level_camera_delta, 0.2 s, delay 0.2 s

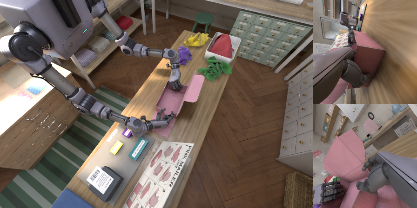R 56 806 401, 45 16 88, 89 1 -46, 22, tips 20 22 124, 23 73 125, 5 44 73, -11 40 65, -27 38 58. L 144 840 616, 50 78 -37, 49 10 87, 18, tips 15 -34 123, 22 -69 125, 5 -65 125, -12 -62 122, -31 -62 109. Base. Camera 1669, -2 87 50, 100 2 0

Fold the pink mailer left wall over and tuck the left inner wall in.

R496508503500500501507t496495500i501502500m500499499r500500500l500500500 L499498502500500500485t502481493i499513497m500508497r500502499l500500500 B500500500
